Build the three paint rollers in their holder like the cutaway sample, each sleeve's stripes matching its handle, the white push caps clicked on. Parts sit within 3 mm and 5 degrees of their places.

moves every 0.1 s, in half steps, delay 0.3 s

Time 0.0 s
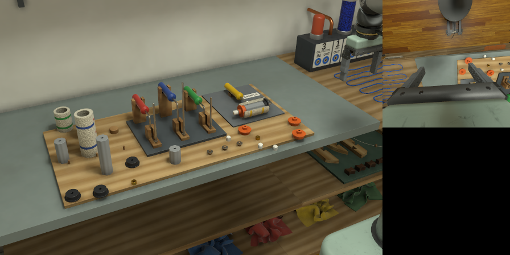C532 R627645549500600500410500457110e634574460

hold
B504500500
B516500500
B531500500
B544500500
B552500500
B556500500
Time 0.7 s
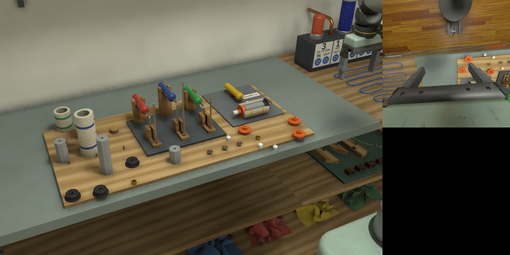C532 R625645553500600500410500457110e633574462

B556500500
B550500500
B539500500
B525500501
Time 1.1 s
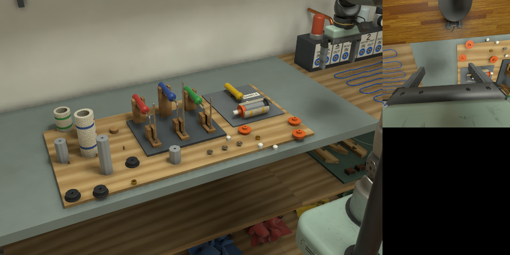C532 R615645574500600500410500457110e624574482

B510500501
B500500505
B498500514
B499500526
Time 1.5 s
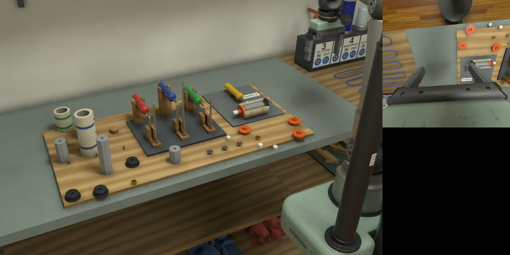C532 R608645588500600500410500457110e616574498

B500500538
B501500548
B501500556
B500500563
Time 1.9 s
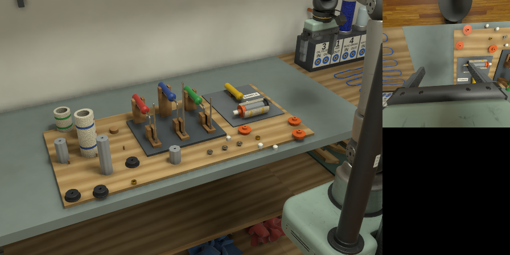C532 R602645586500600500412500452110e615574498

B500500569
B500500574
B500500576
B500500577
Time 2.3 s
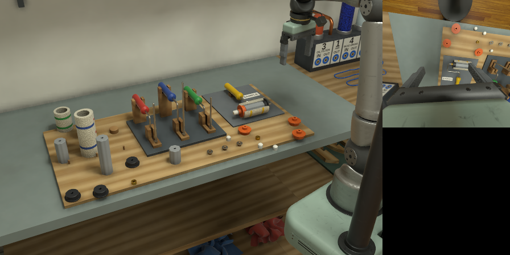C532 R582645581500600500422500437110e611574496

B500500576
B500500573
B500500569
B500500563
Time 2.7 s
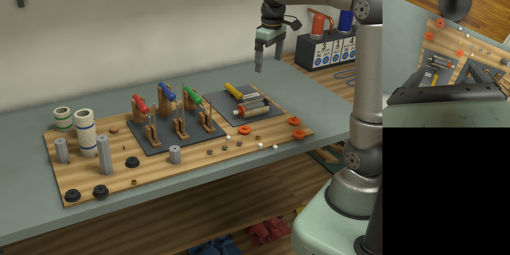C532 R558645569500600500439500421110e606574493

B500500556
B500500547
B500500537
B500500526
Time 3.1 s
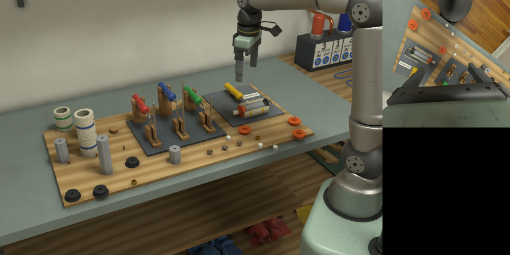C532 R540645553500600500456500410110e602574489

B500500515
hold
hold
R506496503500506502500 B500500500
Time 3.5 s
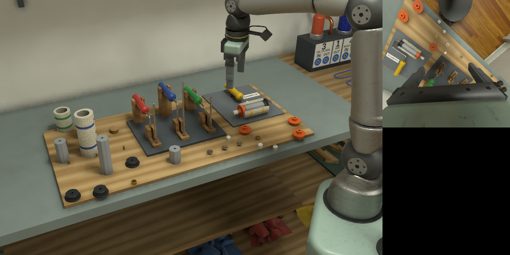C532 R532645544500600500466500406110e600574486

R515496504503516506500
R527514506505528509500
R534534510506538511500
R532544512508546513500
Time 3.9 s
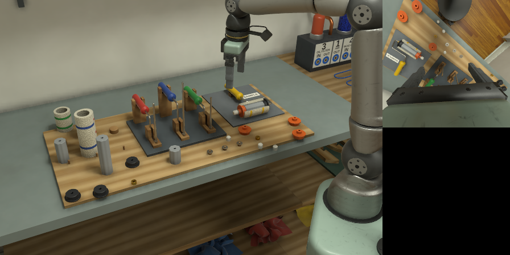C532 R532645545499600500463500407110e600574486

R530546510510548515460
R525544507512550513460
R523542507514550512460
R521540507515550510460
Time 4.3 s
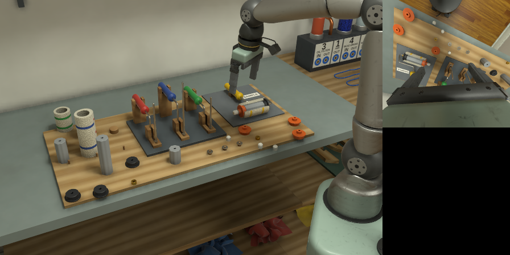C532 R539652546491599508437500422110e607573482

R521540505515550510467
R519540506515550508500
R519540506517550506500
R517540506517550504500
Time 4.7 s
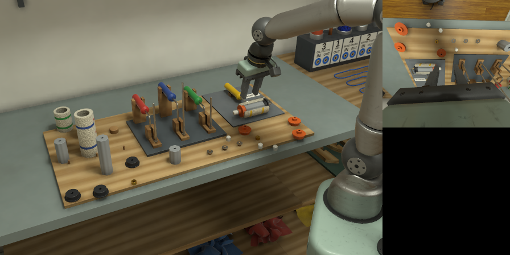C532 R544662548488597522412500452032e612572477

R517540506517550504500
R517542506518552502500
R517544506518552500500
R517546506518550498500
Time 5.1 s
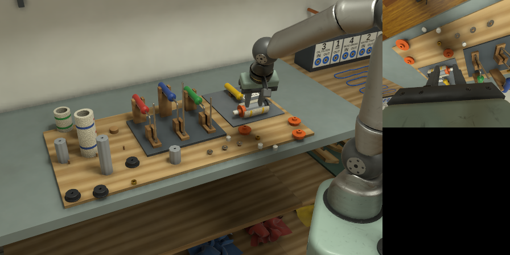C532 R548671549496593538401500488032e612572476

R517548504518550498500
R515554504518550496500
R515558504515548494500
R510552503511538494500
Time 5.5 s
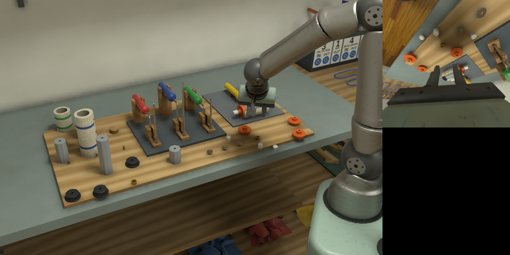C532 R552681550513587548403501526032e604573482

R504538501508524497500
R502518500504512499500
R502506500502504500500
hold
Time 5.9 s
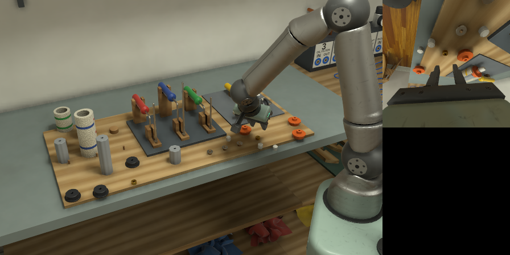C532 R554692551533581550416500554032e589577492

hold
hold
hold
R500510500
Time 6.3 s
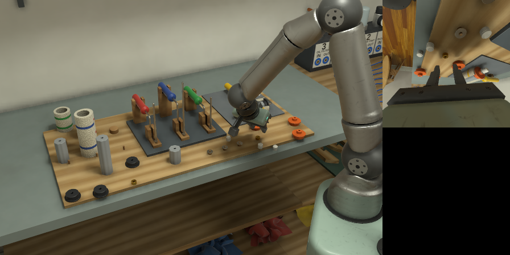C532 R555694551534580550418500557032e586578494

R500522500
R500530500498500500500
R500532498
R498526500
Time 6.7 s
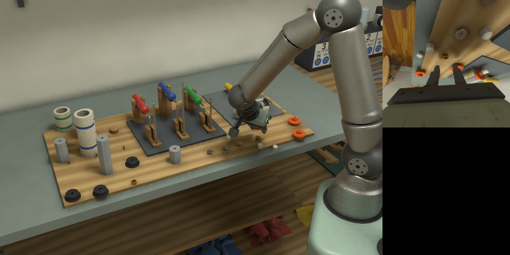C532 R555695551534580550418500557032e586578494

R498518500
hold
hold
R500500500500500500477
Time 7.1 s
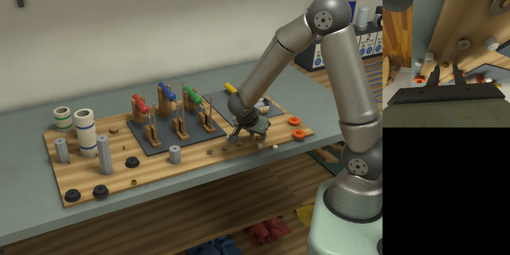C532 R555702551534580549418500557032e581581497

hold
hold
hold
R500498500
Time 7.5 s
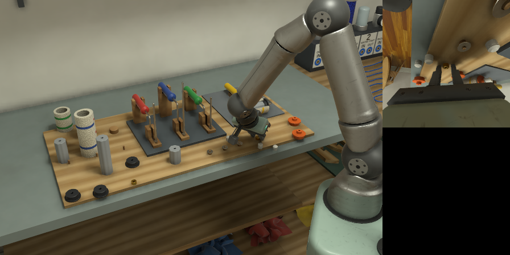C532 R555702551534580549418500557015e580581498

R500488500500500500494
R498472500
R488446500500492500500
R475424497500484500500
R457416496500476500500
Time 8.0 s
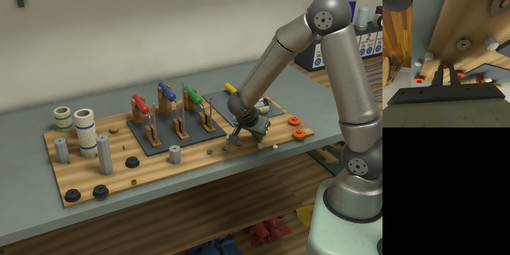C532 R555700551534580549418500557015e581580497

R439418498500470500500
R431424499500466500500
R431430497500464500500
R433438497500462500500
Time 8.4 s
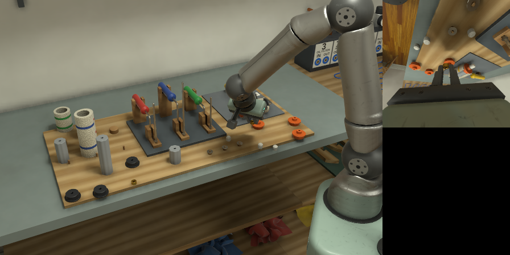C532 R547684550527580553411500545015e590576490

R433442497502462500500
R433444497502462500500
R431446497500462500500
R429446497500462502500
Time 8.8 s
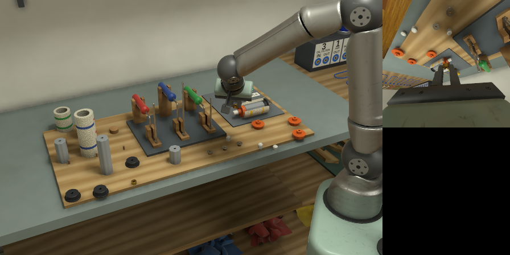C532 R532669550511580559402500518015e596574485

R427448498500462502500
R421446497500462500500
R415446497500464500500
R411452496500468500500
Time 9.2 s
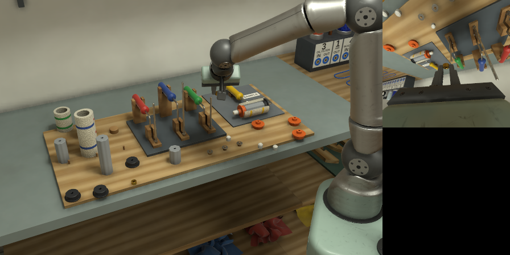C532 R517657550494580560401500489015e598574484

R415462495500472500500
R437482498500480502500
R464500499500488502500
R484506498
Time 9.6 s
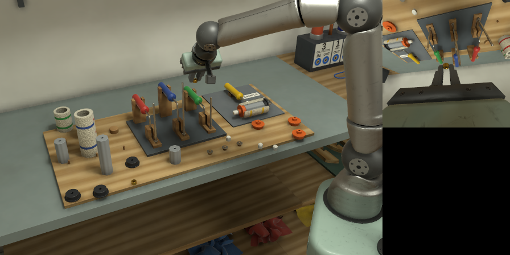C532 R498646549479580556407500464015e594575486

R494504499
hold
hold
hold
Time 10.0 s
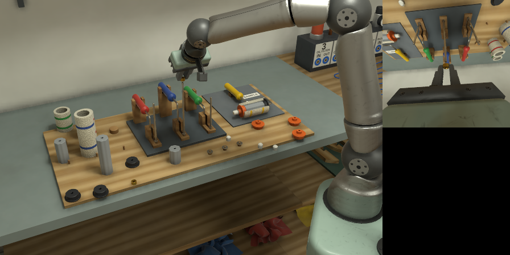C532 R491645549474580554410500457015e589576489

R500504500
R500508500
R500512500
R500512500
R500510502
R500508502
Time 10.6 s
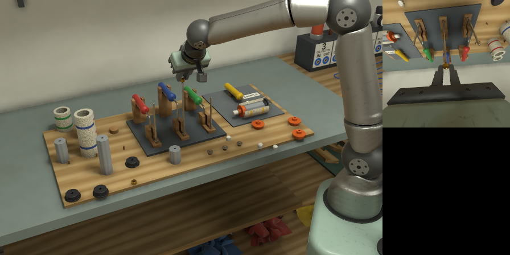C532 R491646549474580554410500457015e589576489

hold
hold
hold
R500514500
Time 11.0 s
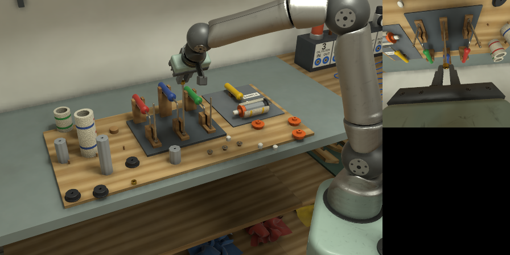C532 R491648549474580554410500457015e588577489

R500532500e493504511
R500548500
R500556500
R500562498
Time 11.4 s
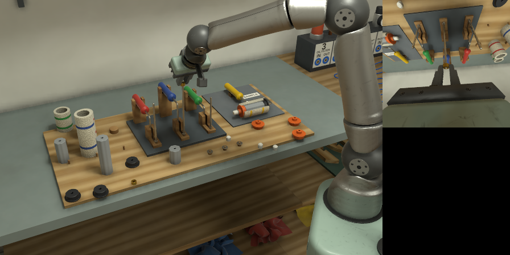C532 R491650549474580554410500457015e588577489

R500562500
R500560500
R500562498
R500562500
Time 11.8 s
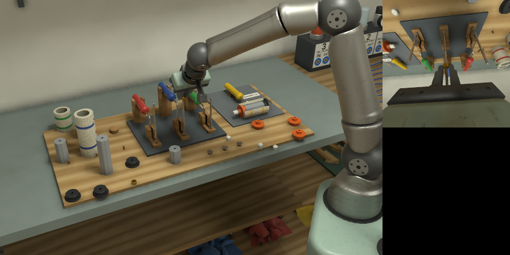C532 R491663549474580554410500457015e585578492

R500562498
R500562500
R500562500
R500558500
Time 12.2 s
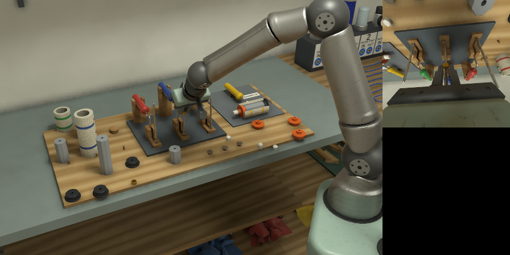C532 R491677549474580554410500457015e579581494

R500552498e473516512
R500538498
R502522500
R502510500
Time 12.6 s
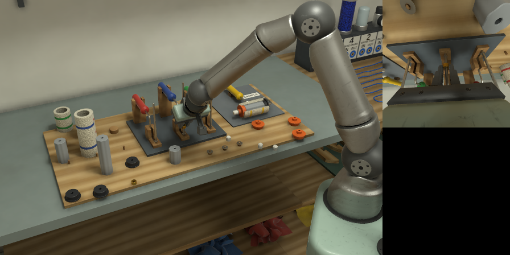C532 R491690549474580554410500457015e572584496

hold
hold
R498500500500500500517
hold
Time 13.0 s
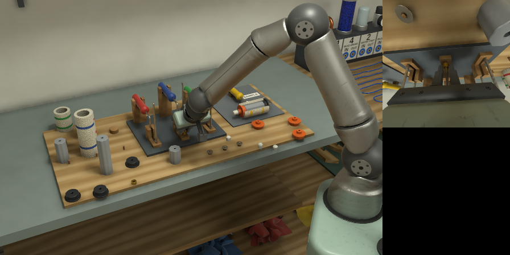C532 R491695549474580554410500457015e569586497

hold
hold
R502496498
R505486491
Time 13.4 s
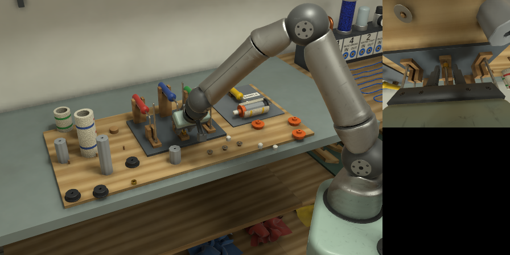C532 R491695549474580554410500457032e569586497

R509472481
R510460466
R502454453
R481464436
R457480421
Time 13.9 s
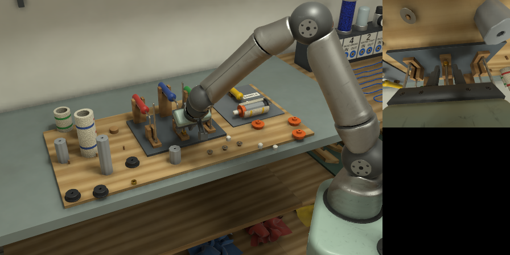C532 R492691547474580554410500457032e571584495

R442492413
R436498412
R434504412
R432508412
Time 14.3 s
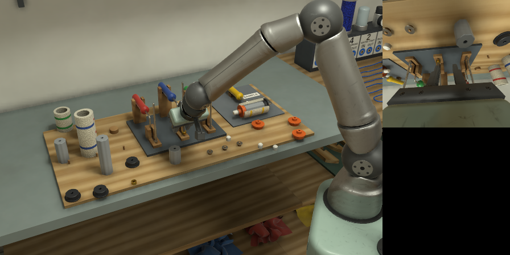C532 R487684533474580554410500457032e574582490

R432514414e439534484
R432520416e437540482
R433526422e438546476
R440532425e440548472
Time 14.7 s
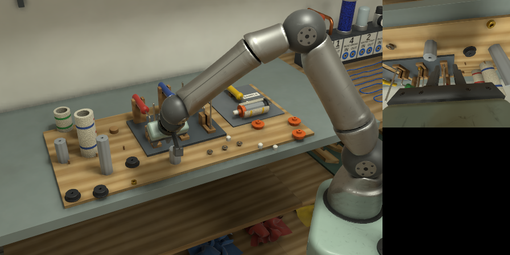C532 R473684514475580554410500457032e563587486

R459534449e455538480
R476528473
R491516491
R498506498
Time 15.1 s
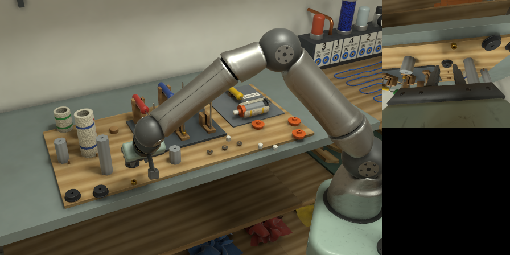C532 R458690497475580554409500457032e549597481

hold
hold
R500510500
R500520500
